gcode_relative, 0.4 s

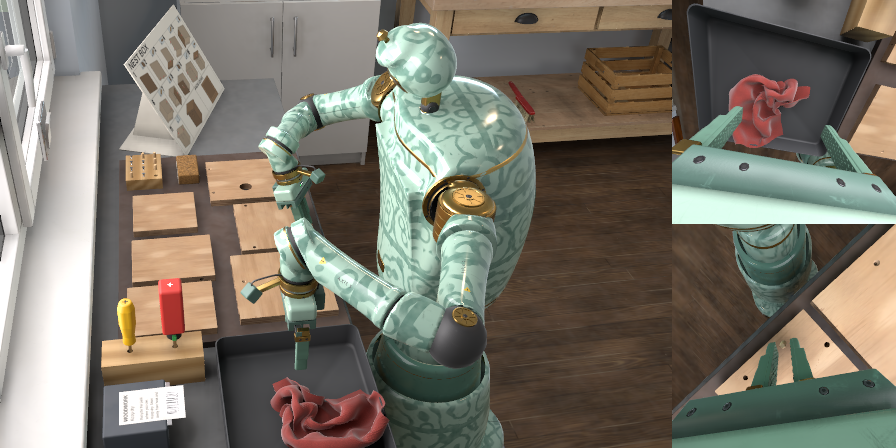R 301 -173 59, -29 17 -94, 48 88 1, 18. L 402 340 191, 0 0 -100, 0 -100 0, 110. Base. Camera 583 1360 1215, -18 -78 -59, -98 19 6

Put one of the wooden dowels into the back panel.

T1 G91 G1 X-1.3 Y1.6 Z11.7 A-2.0 B-3.4 C0.1 S18.2
